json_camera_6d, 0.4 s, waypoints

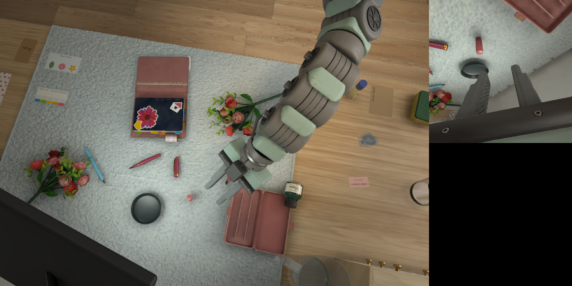R 5 117 742, -51 58 64, 60 77 -22, 34. Base. Camera 891, -1 -27 -96
{"arm": {"position": [0.005, 0.117, 0.742], "rotation": [0.614, -0.271, 0.741, 0.601, 0.769, -0.217], "gripper": 0.034}, "base": [0.000, 0.000, 0.000]}

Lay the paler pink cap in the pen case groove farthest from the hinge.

{"arm": {"position": [-0.046, 0.125, 0.827], "rotation": [0.611, -0.279, 0.740, 0.612, 0.760, -0.218], "gripper": 0.034}, "base": [0.000, 0.000, 0.000]}
